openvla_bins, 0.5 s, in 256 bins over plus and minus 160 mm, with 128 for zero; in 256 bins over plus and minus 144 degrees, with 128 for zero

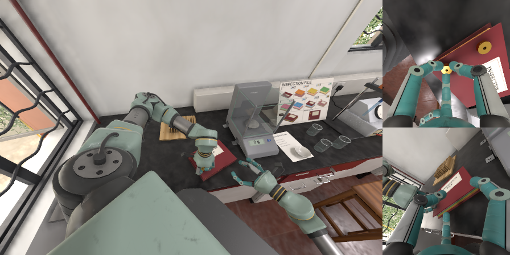R 237 172 600, -57 -46 68, 25 69 68, 69, tips 0 -8 147, 53 28 147, -51 30 147. L 57 209 645, 0 70 71, -45 -64 63, 15, tips 0 16 146, 12 -8 146, -15 -8 146. Base. Head 43 45. Camera 1527, 0 -70 -71

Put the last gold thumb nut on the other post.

128 128 128 128 128 128 124 128 128 128 128 128 128 128 128 128 128 127 129 128 167 168 0 128 124 126 123 130 125 131 130 126 128 128 128 128 128
